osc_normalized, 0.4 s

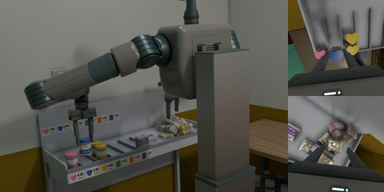R 592 -328 117, 27 -17 -95, 32 -91 25, 94. L 483 336 118, -1 1 -100, -2 -100 -1, 60. Base. Camera -991 999 630, 80 -56 -19, -58 -81 -5

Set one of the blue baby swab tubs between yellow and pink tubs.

[0.040, -0.026, -0.145, -0.003, -0.008, 0.000, -0.42, -0.036, -0.002, -0.198, 0.000, 0.000, 0.000, 0.09, 0.000, 0.000, 0.000]
